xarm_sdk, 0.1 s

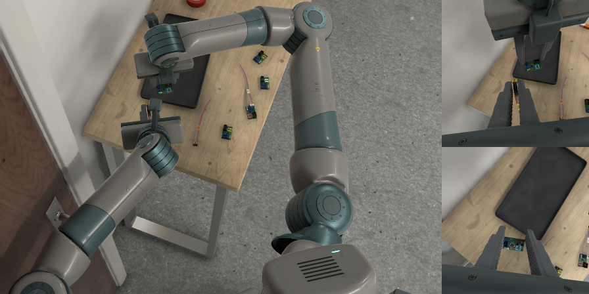R 522 -502 139, 15 -26 -95, -84 -54 2, 39. L 512 -392 167, 39 -67 -63, -86 -50 0, 11. Camera 193 192 1313, 10 -44 -89, -94 -35 7
right.set_servo_cartesian([522.2, -501.8, 139.3, 178.9, -17.3, -56.8])
right.set_gripper_position(258)
left.set_servo_cartesian([512.3, -392.2, 166.9, 179.6, -50.7, -59.5])
left.set_gripper_position(73)

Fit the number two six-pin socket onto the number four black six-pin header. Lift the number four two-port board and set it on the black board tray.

right.set_servo_cartesian([557.6, -460.9, 157.3, 180.1, -23.2, -59.7])
right.set_gripper_position(0)
left.set_servo_cartesian([523.1, -410.3, 164.4, 179.6, -50.9, -59.5])
left.set_gripper_position(0)
